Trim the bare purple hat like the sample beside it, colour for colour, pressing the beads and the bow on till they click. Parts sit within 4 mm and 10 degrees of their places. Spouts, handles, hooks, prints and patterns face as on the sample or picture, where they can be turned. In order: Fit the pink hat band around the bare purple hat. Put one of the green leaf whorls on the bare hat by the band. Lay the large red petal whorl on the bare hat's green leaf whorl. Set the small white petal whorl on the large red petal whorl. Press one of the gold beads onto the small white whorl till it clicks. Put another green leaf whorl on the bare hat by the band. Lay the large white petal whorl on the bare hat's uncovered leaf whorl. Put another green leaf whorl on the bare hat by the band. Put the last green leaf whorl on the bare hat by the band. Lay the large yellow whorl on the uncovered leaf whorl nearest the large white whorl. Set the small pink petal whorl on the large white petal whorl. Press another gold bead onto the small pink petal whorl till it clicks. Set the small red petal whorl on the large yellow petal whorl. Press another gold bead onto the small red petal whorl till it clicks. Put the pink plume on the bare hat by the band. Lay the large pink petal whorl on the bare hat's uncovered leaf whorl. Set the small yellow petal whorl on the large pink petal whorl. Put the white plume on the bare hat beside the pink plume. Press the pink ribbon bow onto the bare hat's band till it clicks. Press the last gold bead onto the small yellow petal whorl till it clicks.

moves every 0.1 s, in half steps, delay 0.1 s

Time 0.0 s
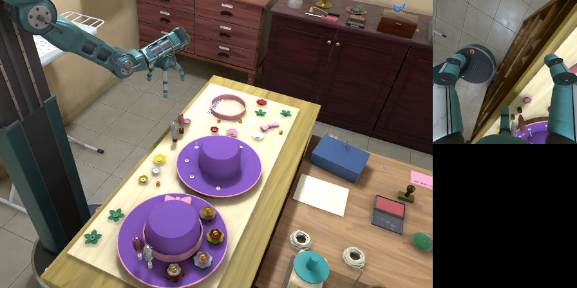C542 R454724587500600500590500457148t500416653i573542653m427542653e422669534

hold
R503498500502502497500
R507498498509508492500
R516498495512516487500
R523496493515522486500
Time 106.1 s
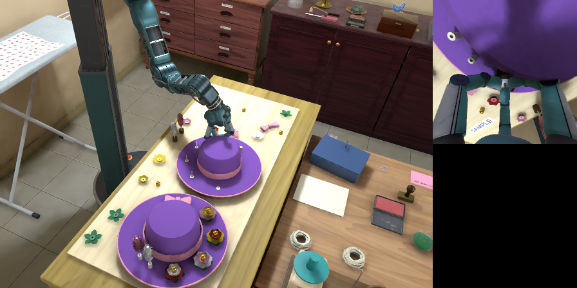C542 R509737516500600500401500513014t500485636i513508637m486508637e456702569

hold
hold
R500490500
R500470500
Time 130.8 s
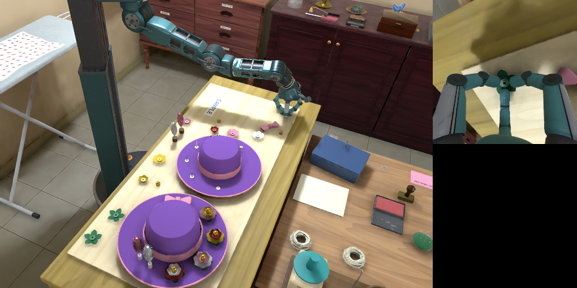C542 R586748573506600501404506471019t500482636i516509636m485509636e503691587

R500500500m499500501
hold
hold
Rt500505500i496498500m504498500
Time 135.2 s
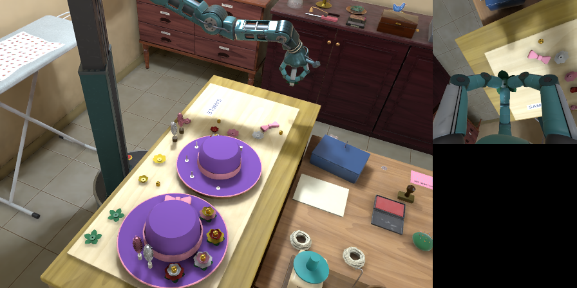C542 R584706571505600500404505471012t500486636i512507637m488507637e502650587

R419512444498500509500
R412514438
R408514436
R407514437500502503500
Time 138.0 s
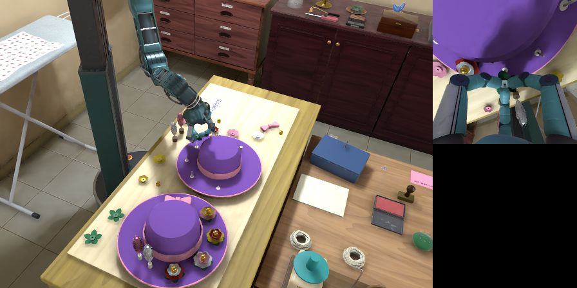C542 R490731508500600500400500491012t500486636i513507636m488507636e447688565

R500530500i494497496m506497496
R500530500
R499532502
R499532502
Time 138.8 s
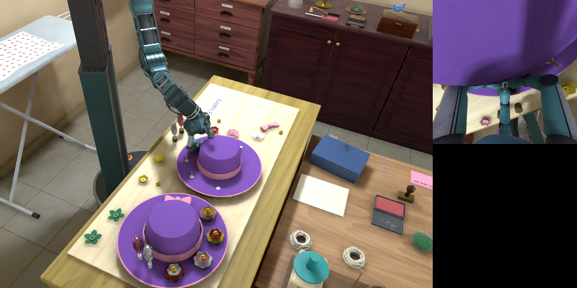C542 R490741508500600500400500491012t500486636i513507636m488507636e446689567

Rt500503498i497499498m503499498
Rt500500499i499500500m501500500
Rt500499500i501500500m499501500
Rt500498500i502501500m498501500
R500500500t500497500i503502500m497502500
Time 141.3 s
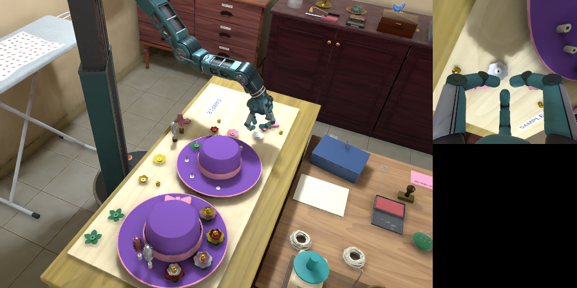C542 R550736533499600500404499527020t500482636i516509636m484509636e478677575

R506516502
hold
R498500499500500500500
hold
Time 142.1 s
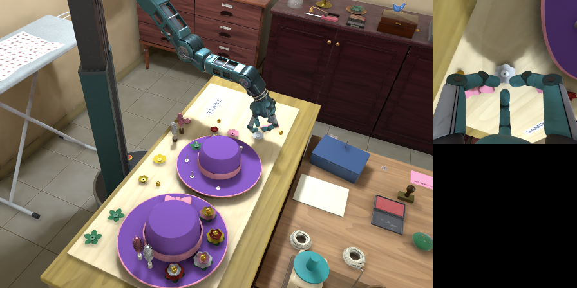C542 R552739534500600500404500528020t500482636i516509636m484509636e480675575

R500544500
R501534498
R500520500
hold
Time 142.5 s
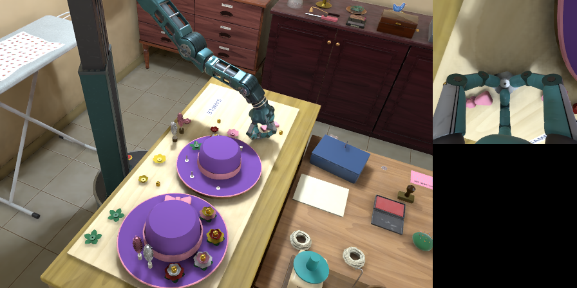C542 R552748533500600500404500528020t500482636i516509636m484509636e482672574

hold
hold
hold
Rt500503500i498499500m502499500
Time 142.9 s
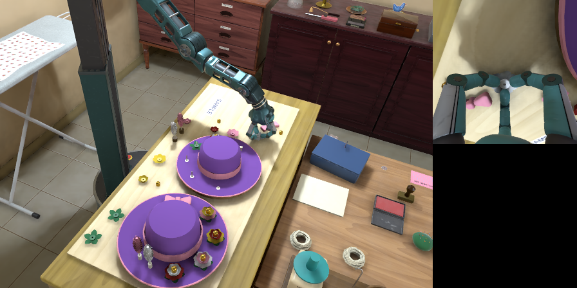C542 R552748534500600500404500528020t500482636i516509636m484509636e482672574

Rt500505500i496498500m504498500
Rt500505500
Rt500504500i499500500m501500500
Rt500501499i498499498m502499498
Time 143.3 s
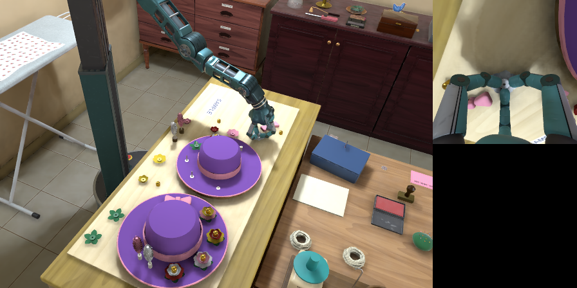C542 R552748533500600500404500528015t500485637i514508637m486508637e482672574

R500502500t500502497i495497496m505497496
Rt500504497i493496496m507496496
Rt500502499i496498498m504498498
Rt500503499i495497498m505497498
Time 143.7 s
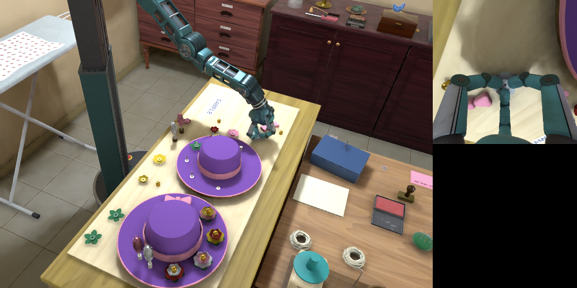C542 R552748533500600500404500528012t500487636i513507636m487507636e482672574

Ri495497497m505497497
Rt500503498
R500498500
R497482498m506497496
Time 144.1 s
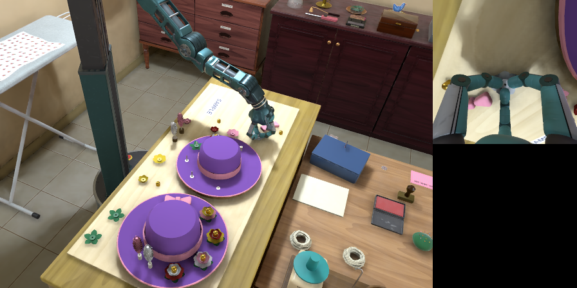C542 R552748533500600500404500528012t500487636i513507636m487507636e482672574

R489462494i494497496
R462450484500494500500
R433448472500490500500t500504498m506496496
R415452466500488500500t500504497i493496495m507496495
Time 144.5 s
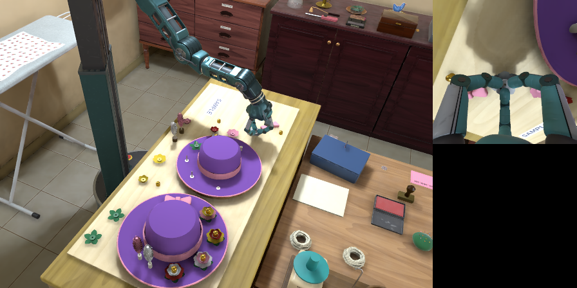C542 R547740531500600499403500526012t500487636i513507636m487507636e478677575

R411456462502486501500
R411458462502486501500
R412458461502488501500
R412458461500490503500
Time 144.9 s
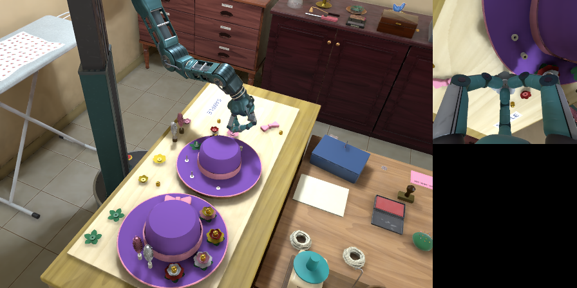C542 R528730524501600499401501516012t500487636i513507636m487507636e466685573

R410458460500490503500
R407468460502488501500
R406478459500490500500
R406486459500492500500
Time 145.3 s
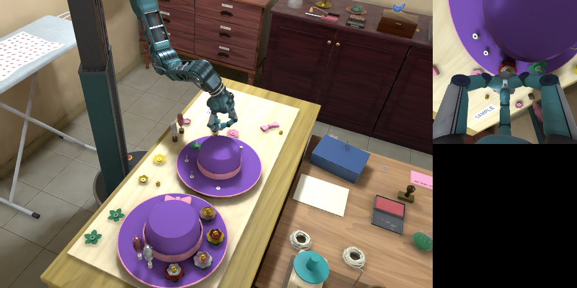C542 R508722515501600500400501508012t500487636i513507636m487507636e457687569

R411494462502492501500
R433510472502494501500
R460520483500496503500
R483518492
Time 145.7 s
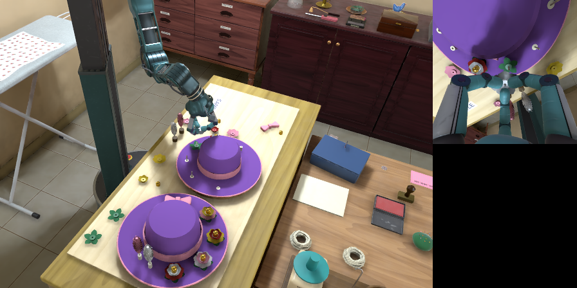C542 R491722508501600500400501504012t500487636i513507636m487507636e448688565

hold
hold
hold
hold
R501520498
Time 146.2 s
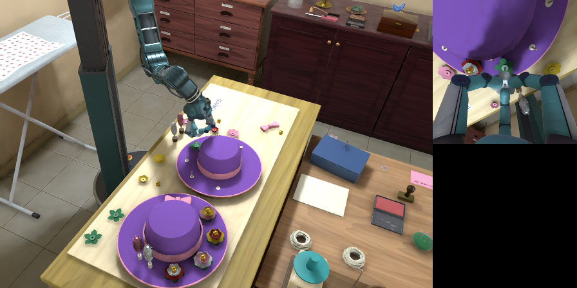C542 R490724508500600500400500503012t500487636i513507636m487507636e447688565

R501542498
R502546501
R501536498
R501530498
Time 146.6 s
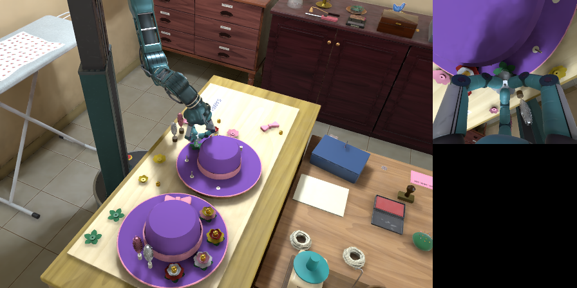C542 R490731508499600500400499503012t500487636i513507636m487507636e447689567

R500528500
R499526502
R500526500
R500518500
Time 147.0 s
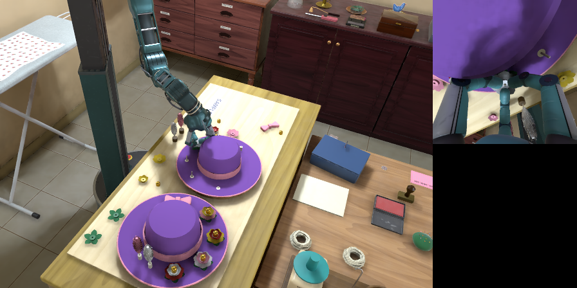C542 R491737507499600500400500503012t500487636i513507636m487507636e446689567

hold
hold
hold
Ri494496496m507496496
Rt500500499i497498498m503498498
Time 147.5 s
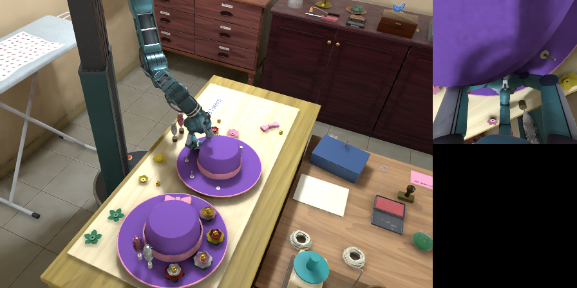C542 R491739507500600500400500503012t500487636i513507636m487507636e446690568

Rt500496500i502501500m498501500
Rt500495500i503502500m497502500
Rt500495501i504502500m496502500
hold
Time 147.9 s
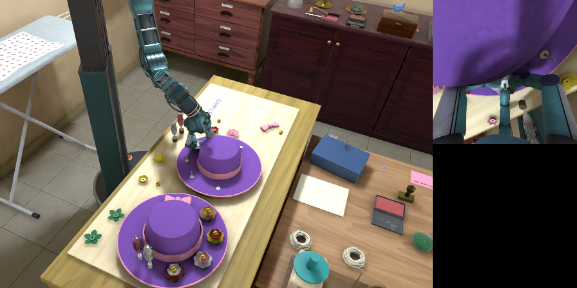C542 R491739507500600500400500503018t500482636i515509636m485509636e446690568

R500488500t500499500m499501500
R499466502
R481448495500506500500
R450444487500516500500
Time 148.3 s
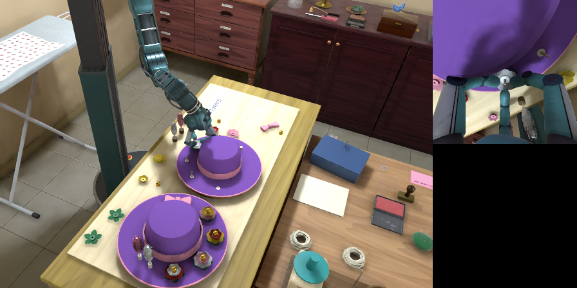C542 R490734507500600500400500503021t500481636i516509636m484509636e446690568

R422454481500526500500
R401470478500532500500
R393482476500536500500
R390488479500538500500
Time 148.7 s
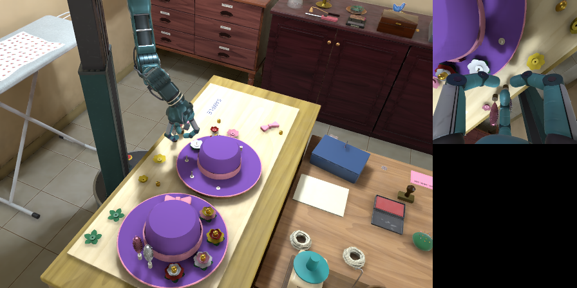C542 R472726503500600499403500524021t500481636i516509636m484509636e440691567

R390488482500538500500
R390488487502538501500
R388486488502538501500
R388486488500538500500
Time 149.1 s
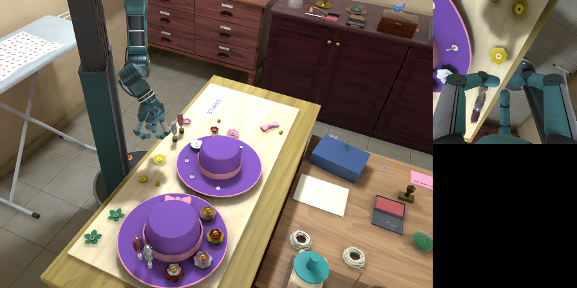C542 R448723500500600500414500550021t500481636i516509636m484509636e430693569

R389486494499538502500
R390486497500538503500
R390486499502538501500
R390486502500538500500
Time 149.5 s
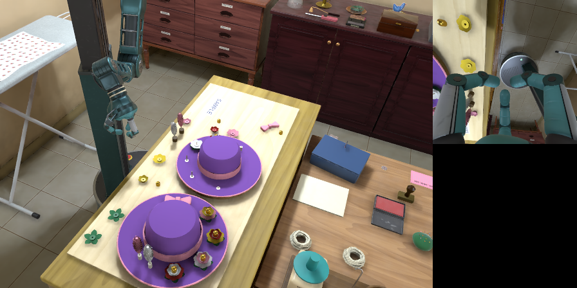C542 R424720499500600500431500573021t500481636i516509636m484509636e421693570

R391486505499538502500
R388486508499538502500
R389486511502538501500
R389486514502538501500
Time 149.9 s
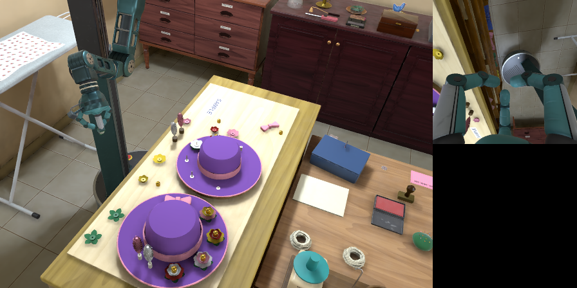C542 R400717501501600499455501589021t500481636i516509636m484509636e413693571

R390486517500538500500
R391486521499538502500
R392486523500538503500
R411490521502530501500
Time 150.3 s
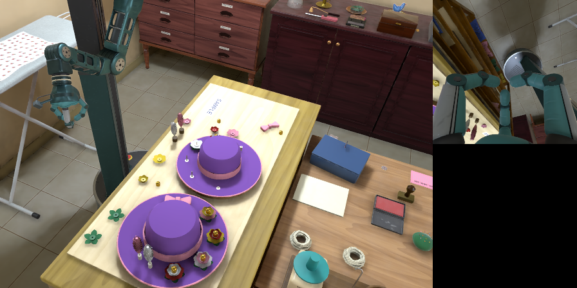C542 R377714505500600499482501598021t500481636i516509636m484509636e403691571

R454494511500516500500
hold
hold
R503500500
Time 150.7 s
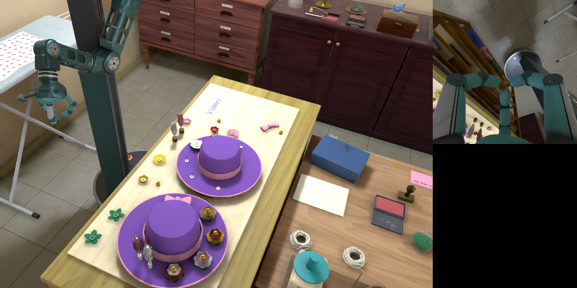C542 R368713507501600500493501600021t500481636i516509636m484509636e399689571

hold
R499496502
R499482502e500482500
R500464500e500464500
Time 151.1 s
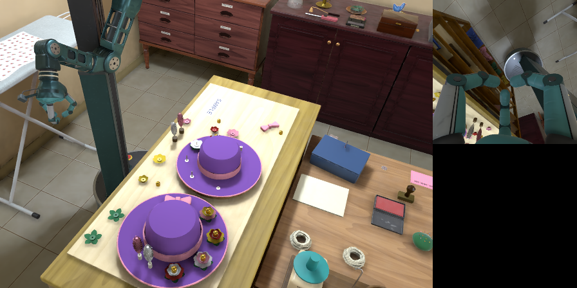C542 R368712507500600500492500600021t500481636i516509636m484509636e399689571

R501452498e500454500
R502450501e500454497
R500450500e498456499
R500460500e500458500
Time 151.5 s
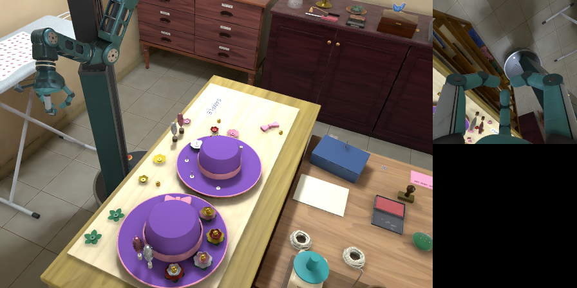C542 R368702507500600500492500600021t500481636i516509636m484509636e398680571

R500474500e504464505
hold
hold
hold
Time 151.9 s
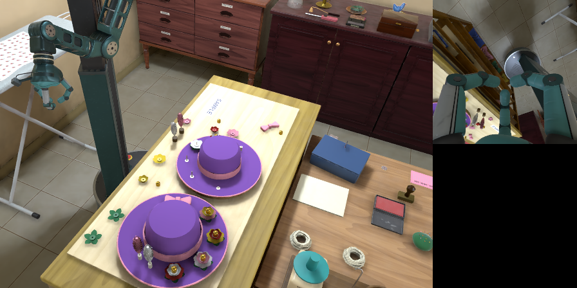C542 R368698507500600500492500600021t500481636i516509636m484509636e399673572

hold
hold
R518502496500494500500
R540506493500488500500
R568510489500482500500
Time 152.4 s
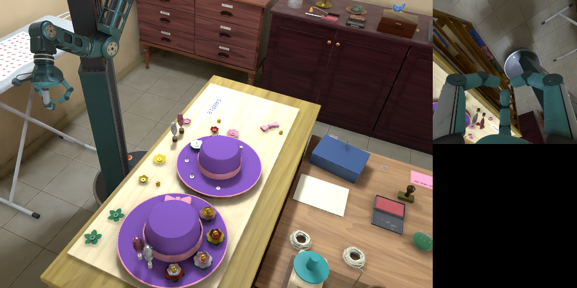C542 R369698507500600500491500600021t500481636i516509636m484509636e399674572

R586512485502478501500
R596514483502474501500
R599514482500472500500
R599514482498472499500
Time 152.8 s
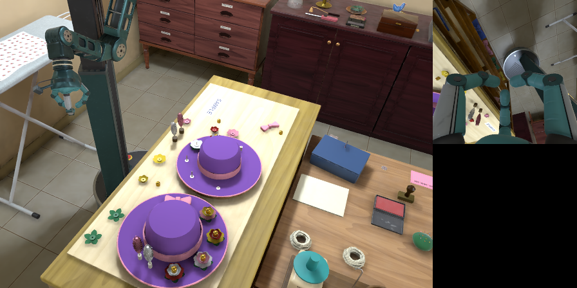C542 R386700504499600500475499597021t500481636i516509636m484509636e407676572

R598516484498472499500
R598514484500472500500
R600516483501472498500
R602516482501472498500
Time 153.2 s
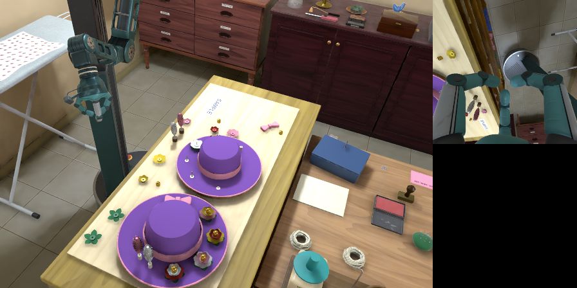C542 R407703500499600500455500590021t500481636i516509636m484509636e415678571

R599514482498472499500
R599514482498472499500
R598514484498472499500
R595514484500474500500
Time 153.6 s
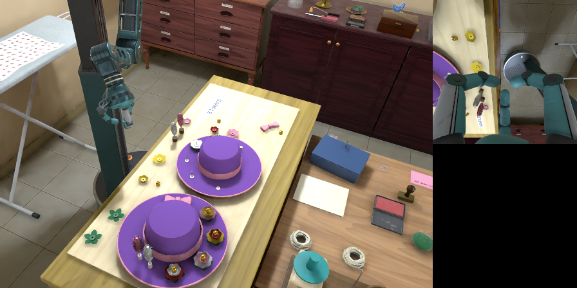C542 R429707495499600500438500578021t500481636i516509636m484509636e423677569

R590512483501476498500
R572510487501482498500
R550508490498486499500
R525504497
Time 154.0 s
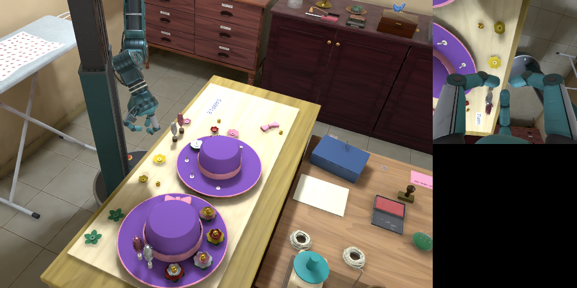C542 R448710492499600501425499566021t500481636i516509636m484509636e430675565

hold
hold
hold
hold
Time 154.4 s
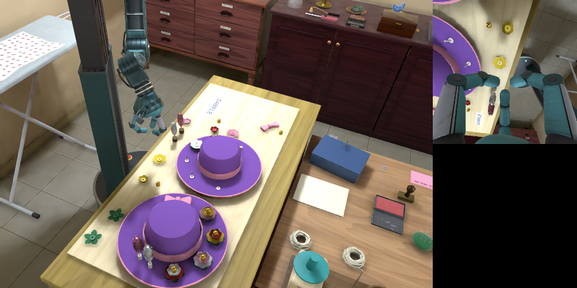C542 R451710491500600500423500564021t500481636i516509636m484509636e431674565

B500500504
B500500513
B500500524
R502500501 B500500533
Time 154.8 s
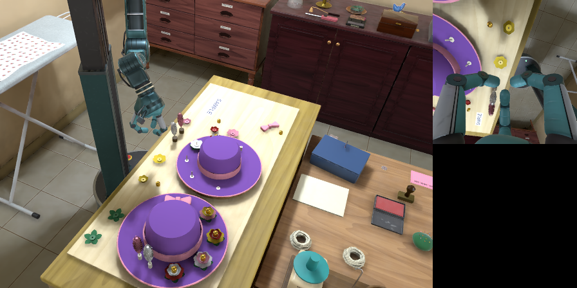C542 R453710492500600500422500563021t500481636i516509636m484509636e432674565

B500500541
B500500549
R502500501 B500500557
B500500563
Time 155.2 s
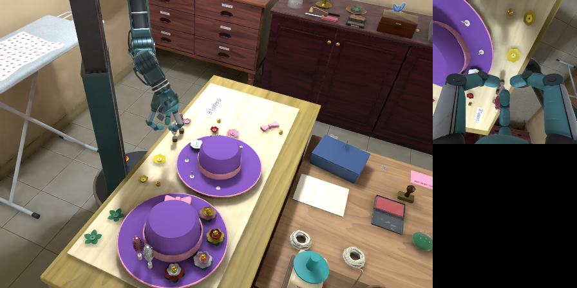C542 R466710498500600500415500553021t500481636i516509636m484509636e437674568

B500500568
B500500573
R502498501 B500500578
B500500580
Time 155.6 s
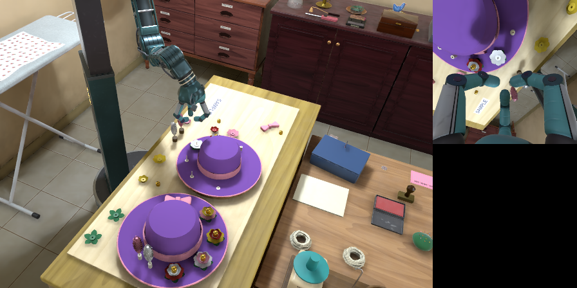C542 R488710513500600500406500535021t500481636i516509636m484509636e445674575

B500500582
B500500582
B500500582
B500500580
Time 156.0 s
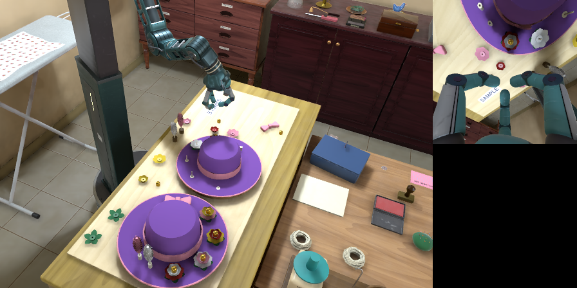C542 R509710535500600500401500511021t500481636i516509636m484509636e452674586

B500500577
B500500573
B500500569
B500500563
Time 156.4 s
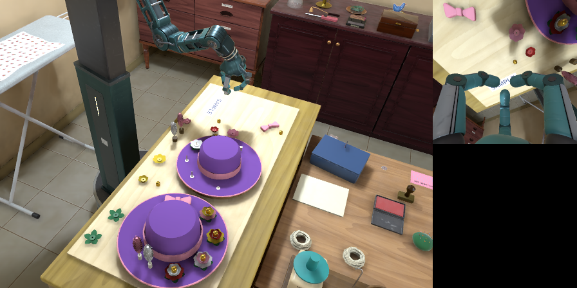C542 R523710561500600500401500488021t500481636i516509636m484509636e456674597

R498500499 B500500555
B500500547
B500500540
B500500532
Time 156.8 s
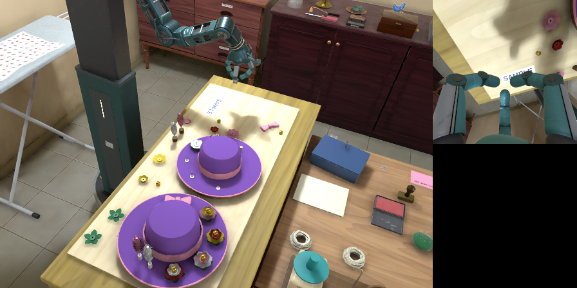C542 R530710581500600500404500471021t500481636i516509636m484509636e458674605

B500500522
R500500497 B500500512
hold
hold
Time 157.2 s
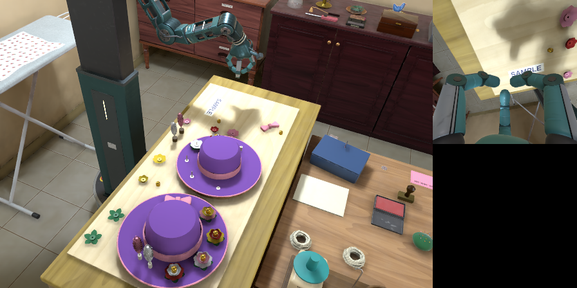C542 R531710590500600500407500464021t500481636i516509636m484509636e458674609

hold
hold
hold
hold
B496500500
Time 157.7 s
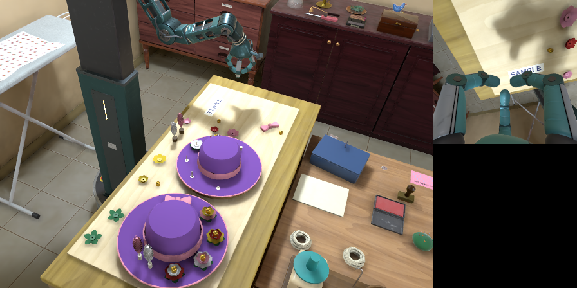C542 R531710590500600500407500464021t500481636i516509636m484509636e458674609

B487500501
B476500501
B466500501
B457500501
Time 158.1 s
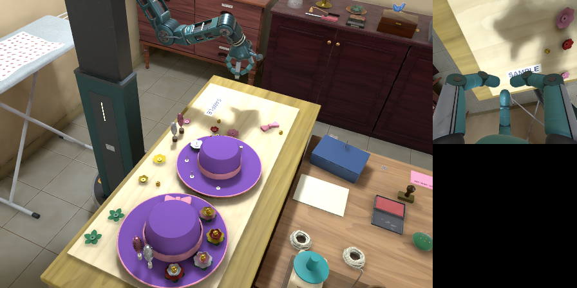C542 R530710586500600499407499464021t500481636i516509636m484509636e456674604

B448500502
B441500502
B437500502
B434500502
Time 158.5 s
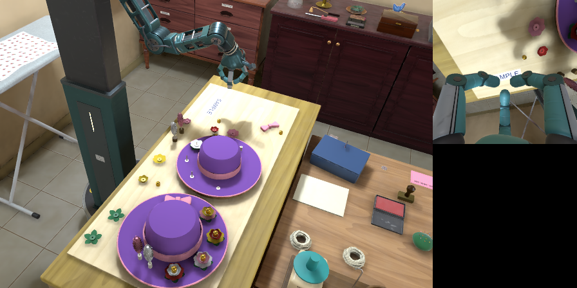C542 R520710563500600500407500464021t500481636i516509636m484509636e444674578

B432500503
B432500503
B434500502
B438500502
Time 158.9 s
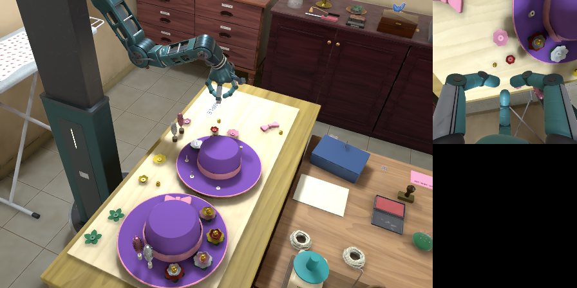C542 R510710540500600500407500463021t500481636i516509636m484509636e436674558

B444500502
B451500502
B460500501
B469500501
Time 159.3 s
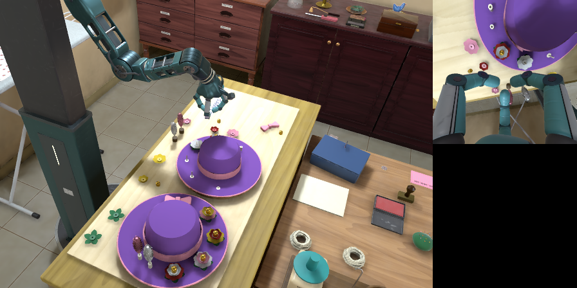C542 R500710518500600500407500463021t500481636i516509636m484509636e426674536

B479500501
B490500500
B498500497
B501500489
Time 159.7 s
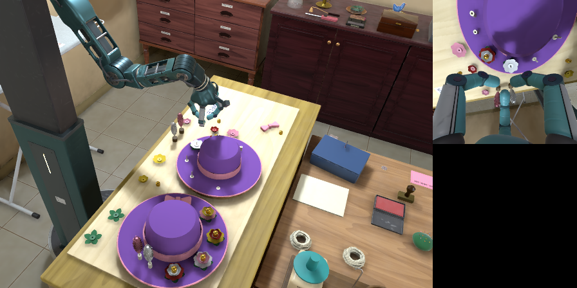C542 R496710509500600500407500463021t500481636i516509636m484509636e422674527

B500500479
R500500497 B500500469
B500500460
B500500452
